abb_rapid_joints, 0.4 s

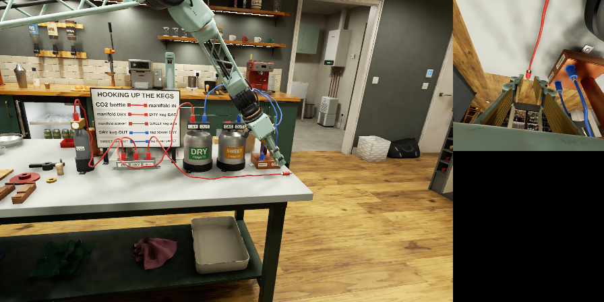R joints -28 68 72 -62 15 -99, 1063 468 83, 57 5 -82, -8 100 1, 31. Torso joints 225. Camera 613 -580 497, 18 93 -33, 98 -18 5
MoveAbsJ [-28.3,68.3,71.9,-62.0,15.0,-98.6], vmax, fine, tool0;
g_MoveTo 30.5;
Set_torso [225.2];

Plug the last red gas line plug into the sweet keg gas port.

MoveAbsJ [-27.6,73.8,64.3,-55.9,15.8,-105.4], vmax, fine, tool0;
